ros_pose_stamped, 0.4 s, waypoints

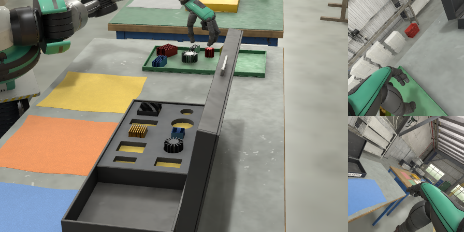R 498 -250 316, 43 0 -90, 90 0 43, 96, tips 15 -12 123, 21 106 124, 4 106 125, -13 107 122, -28 104 102. L 224 670 114, 0 0 -100, -77 -64 0, 48, tips 15 -15 125, 24 -78 125, 7 -78 126, -10 -40 66, -21 -39 60. Base. Camera 1809 -104 719, -82 35 -45, 39 92 -1
right_pose: {position: {x: 0.4982, y: -0.2497, z: 0.3162}, orientation: {x: 0.691, y: 0.689, z: 0.157, w: 0.154}}
right_gripper: {position: 0.0960}
right_thumb: {thumb_x: 0.0149, thumb_y: -0.0120, thumb_z: 0.1231}
right_index: {index_x: 0.0211, index_y: 0.1057, index_z: 0.1242}
right_middle: {middle_x: 0.0039, middle_y: 0.1063, middle_z: 0.1253}
right_ring: {ring_x: -0.0125, ring_y: 0.1067, ring_z: 0.1216}
right_little: {little_x: -0.0282, little_y: 0.1044, little_z: 0.1022}
left_pose: {position: {x: 0.2238, y: 0.6699, z: 0.1137}, orientation: {x: 0.907, y: -0.422, z: 0.001, w: 0.001}}
left_gripper: {position: 0.0484}
left_thumb: {thumb_x: 0.0153, thumb_y: -0.0149, thumb_z: 0.1246}
left_index: {index_x: 0.0239, index_y: -0.0782, index_z: 0.1254}
left_middle: {middle_x: 0.0066, middle_y: -0.0784, middle_z: 0.1255}
left_ring: {ring_x: -0.0099, ring_y: -0.0400, ring_z: 0.0659}
left_little: {little_x: -0.0215, little_y: -0.0387, little_z: 0.0597}
base: {forward: 0.0000, left: 0.0000, turn_left: 0.000}

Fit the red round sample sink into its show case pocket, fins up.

right_pose: {position: {x: 0.4983, y: -0.2496, z: 0.3156}, orientation: {x: 0.691, y: 0.689, z: 0.156, w: 0.154}}
left_pose: {position: {x: 0.1111, y: 0.7570, z: 0.0845}, orientation: {x: 0.886, y: -0.463, z: 0.000, w: 0.002}}
left_gripper: {position: 0.0486}
left_thumb: {thumb_x: 0.0154, thumb_y: -0.0147, thumb_z: 0.1246}
left_index: {index_x: 0.0239, index_y: -0.0783, index_z: 0.1254}
left_middle: {middle_x: 0.0065, middle_y: -0.0784, middle_z: 0.1255}
left_ring: {ring_x: -0.0099, ring_y: -0.0401, ring_z: 0.0659}
left_little: {little_x: -0.0213, little_y: -0.0386, little_z: 0.0597}
